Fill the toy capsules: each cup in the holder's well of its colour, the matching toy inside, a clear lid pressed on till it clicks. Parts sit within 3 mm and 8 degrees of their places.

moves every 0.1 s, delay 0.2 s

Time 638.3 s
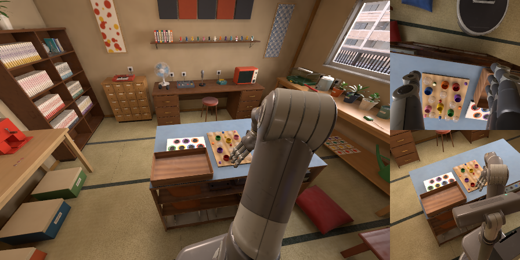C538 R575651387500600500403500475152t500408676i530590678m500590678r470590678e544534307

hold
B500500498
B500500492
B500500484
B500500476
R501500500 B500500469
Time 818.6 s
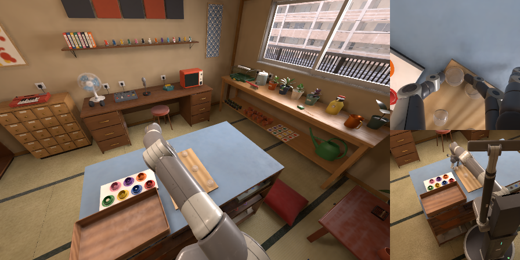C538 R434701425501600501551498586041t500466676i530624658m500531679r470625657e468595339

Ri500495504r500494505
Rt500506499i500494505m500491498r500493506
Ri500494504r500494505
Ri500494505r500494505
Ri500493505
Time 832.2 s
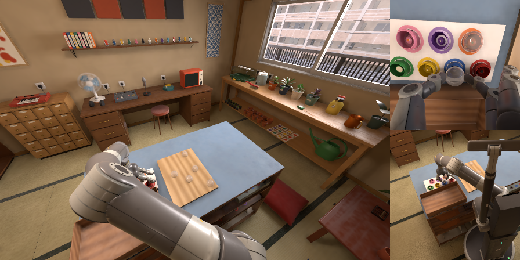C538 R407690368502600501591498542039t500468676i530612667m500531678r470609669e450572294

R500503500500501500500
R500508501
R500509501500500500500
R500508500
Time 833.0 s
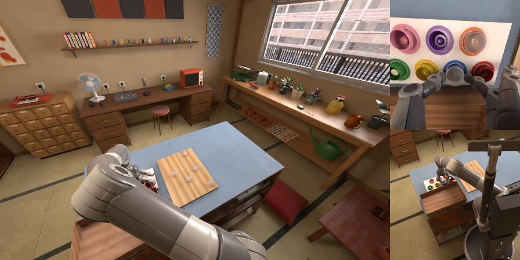C538 R407694368502600501591498542039t500468676i530612667m500531678r470609669e449574295

R500505500
R500506500
R500506500
R500505500
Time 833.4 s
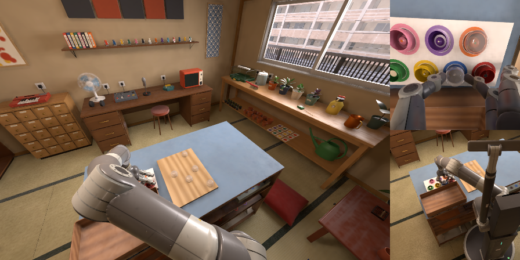C538 R407696368502600501591498542039t500468676i530612667m500531677r470609669e448575295

R500502500
R500499500
R500497500
R501496500
R501496500
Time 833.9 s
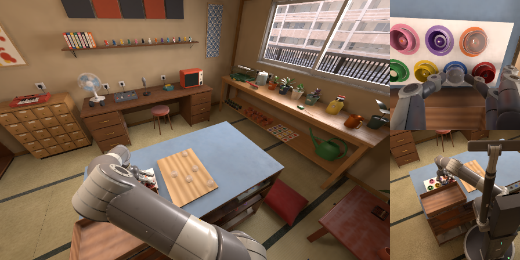C538 R407695368502600501591498542039t500468676i530612667m500531677r470609669e449575295

hold
hold
hold
hold
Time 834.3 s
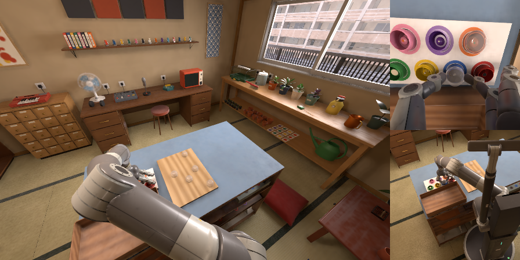C538 R407694368502600501591498542039t500468676i530612667m500530677r470609669e449574295

R500501500
R500502500
R500503500
R500503500t500504499i500502498m500495499
Rt500501500i500501499m500498500
Rt500499500i500501499m500501500
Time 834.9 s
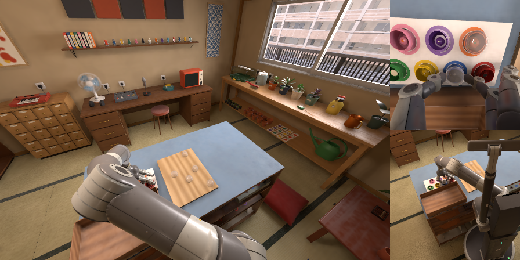C538 R407695368502600501591498542039t500468676i530612667m500530677r470609669e449575295

Rt500498500m500502500
Rt500496500m500503500
Rt500495500i500504497m500504500
Rt500494500i500510492m500505500r500507495
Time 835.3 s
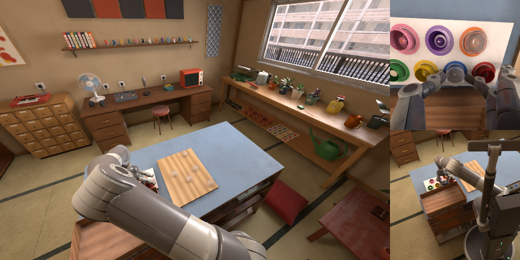C538 R407695368502600501591498542042t500467676i530608670m500532678r470609669e449575295

Ri500509494m500503500r500511492
Rm500502500r500512491
Ri500512491r500509493
Ri500507494r500506495
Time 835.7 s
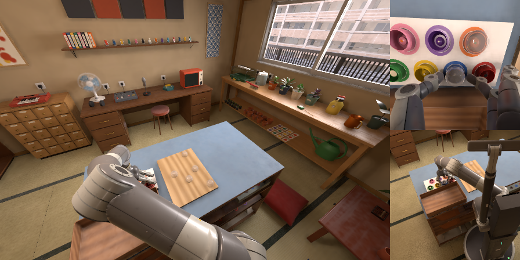C538 R407695368502600501591498542052t500461676i530613667m500537678r470617663e449575295

Ri500507494
Ri500505496
hold
hold
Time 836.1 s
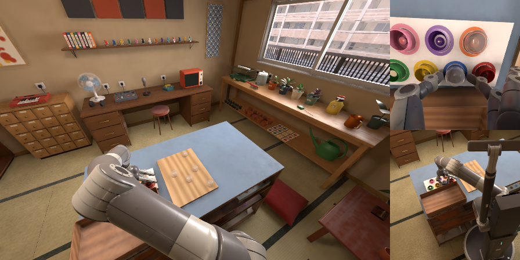C538 R407695368502600501591498542053t500461676i530621660m500537678r470624658e449575295

R500495500
R501490500
R507483503
R514479507
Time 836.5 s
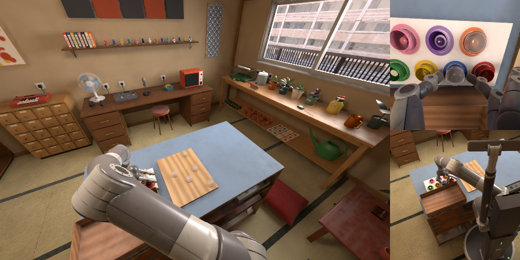C538 R407694368502600501591498542053t500461676i530623659m500537678r470624657e449575295

R527480514500498500500
R537486520500496500500
R544492523500494500500e515487513
R545497523499493500500
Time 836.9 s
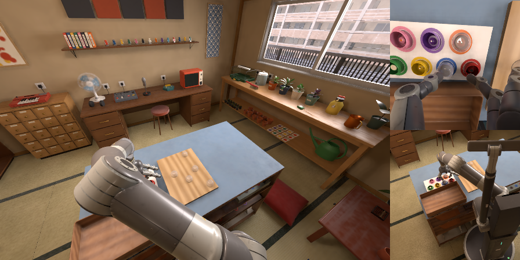C538 R416686373501600501590498544053t500460676i530623659m500537678r470624657e453568295

R545499523500493499500
R546500524500493499500
R546500523500493500500
R546500523500494500500
